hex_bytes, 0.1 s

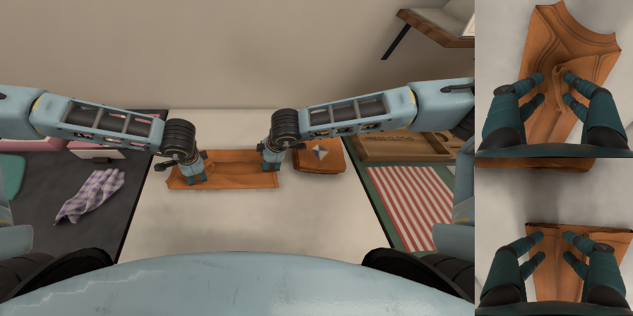R 110 485 306, -1 97 23, 2 23 -97, 28, tips 18 -22 131, 19 22 131, -19 22 131, -19 -22 131. L -139 478 253, -7 98 18, -34 -19 92, 28, tips 19 22 131, 19 -22 131, -19 -22 131, -19 22 131. Base. Head 0 57. Camera 514, 0 84 54, 100 0 0

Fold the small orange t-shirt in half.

800800800800800800BFD80080080080080080080080080080080080080080080080A7FB805C0F800800800800800800800800800800800800800800800800800
